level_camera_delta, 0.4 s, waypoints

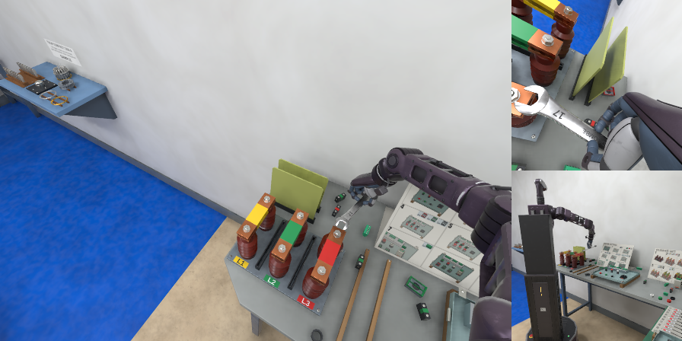R 314 626 418, 18 94 -28, -58 33 75, 5, tips 14 26 91, 15 49 90, 5 38 53, -9 36 48, -17 33 45. Base. Head -9 49. Camera 822, 0 75 66, 100 0 0

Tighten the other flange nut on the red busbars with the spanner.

R500509499500500500495t501509495i501493497m500500501r500500499l501500500 B500500500
